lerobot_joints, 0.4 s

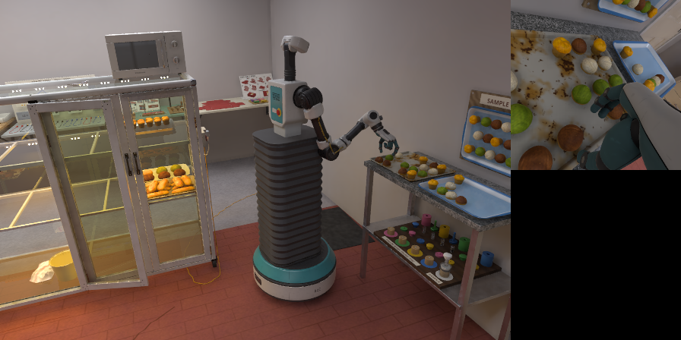R joints 16 1 108 -32 -102 50, 442 -320 88, 0 0 -100, 45 -89 0, 56, tips 15 11 124, 24 82 125, 6 82 125, -10 41 66, -22 39 59. Torso joints 394. Base. Camera -1042 -1758 807, 38 84 -38, 90 -43 -5
{"j1.pos": 15.8, "j2.pos": 1.0, "j3.pos": 107.8, "j4.pos": -32.2, "j5.pos": -102.0, "j6.pos": 50.2, "grip.pos": 58, "thumb_x.pos": 15.1, "thumb_y.pos": 11.3, "thumb_z.pos": 124.2, "index_x.pos": 23.5, "index_y.pos": 82.3, "index_z.pos": 125.3, "middle_x.pos": 6.4, "middle_y.pos": 82.2, "middle_z.pos": 125.2, "ring_x.pos": -10.1, "ring_y.pos": 40.7, "ring_z.pos": 65.9, "little_x.pos": -21.6, "little_y.pos": 39.5, "little_z.pos": 59.3, "t1.pos": 393.6, "forward.pos": 0.0, "left.pos": 0.0, "turn_left.pos": 0.0}

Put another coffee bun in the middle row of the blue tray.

{"j1.pos": 15.8, "j2.pos": 1.4, "j3.pos": 107.9, "j4.pos": -31.9, "j5.pos": -102.0, "j6.pos": 50.3, "grip.pos": 58, "thumb_x.pos": 15.2, "thumb_y.pos": 11.0, "thumb_z.pos": 124.2, "index_x.pos": 24.0, "index_y.pos": 82.4, "index_z.pos": 125.3, "middle_x.pos": 6.3, "middle_y.pos": 82.2, "middle_z.pos": 125.1, "ring_x.pos": -10.1, "ring_y.pos": 40.7, "ring_z.pos": 65.3, "little_x.pos": -20.8, "little_y.pos": 39.6, "little_z.pos": 58.6, "t1.pos": 393.6, "forward.pos": -1.4, "left.pos": 3.9, "turn_left.pos": 0.5}
